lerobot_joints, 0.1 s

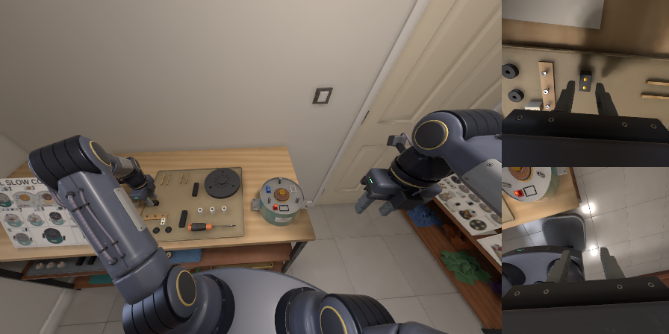R joints -6 -15 5 106 -18 92 11, 282 -262 1223, 0 0 -100, 0 -100 0, 48. L joints 28 37 -18 86 -6 45 62, 418 518 907, 0 0 -100, 99 17 0, 33. Torso joints 579. Base. Camera 51 9 1592, 67 7 -74, 11 -99 0
{"right_j1.pos": -5.9, "right_j2.pos": -14.7, "right_j3.pos": 5.3, "right_j4.pos": 106.3, "right_j5.pos": -18.3, "right_j6.pos": 92.2, "right_j7.pos": 10.9, "right_grip.pos": 43, "left_j1.pos": 27.8, "left_j2.pos": 37.2, "left_j3.pos": -18.0, "left_j4.pos": 85.8, "left_j5.pos": -5.9, "left_j6.pos": 45.2, "left_j7.pos": 62.3, "left_grip.pos": 30, "t1.pos": 579.3, "forward.pos": 0.0, "left.pos": 0.0, "turn_left.pos": 0.0}

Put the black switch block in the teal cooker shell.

{"right_j1.pos": -5.9, "right_j2.pos": -14.7, "right_j3.pos": 5.2, "right_j4.pos": 106.3, "right_j5.pos": -18.3, "right_j6.pos": 92.2, "right_j7.pos": 10.9, "right_grip.pos": 43, "left_j1.pos": 28.4, "left_j2.pos": 38.5, "left_j3.pos": -18.0, "left_j4.pos": 85.6, "left_j5.pos": -5.5, "left_j6.pos": 44.0, "left_j7.pos": 62.5, "left_grip.pos": 30, "t1.pos": 579.3, "forward.pos": 0.0, "left.pos": -0.2, "turn_left.pos": 0.0}
